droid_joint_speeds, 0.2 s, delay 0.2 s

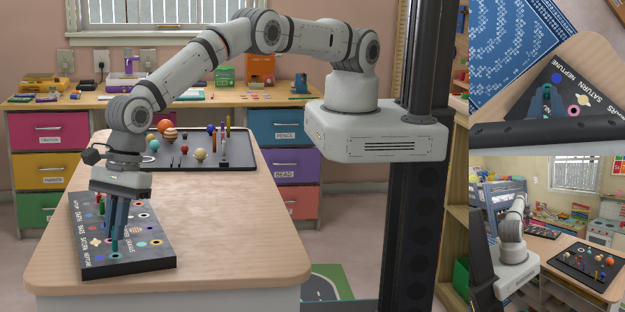R joints -41 74 43 6 49 -19, 655 538 74, 15 23 -96, 84 -54 0, 10. Torso joints 568. Base. Camera 527 1598 553, -9 -95 -30, -100 9 1

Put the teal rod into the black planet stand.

[0.00, 0.05, -0.03, 0.00, -0.02, 0.00, 1.00, 0.000, 0.000, 0.000, 0.00]
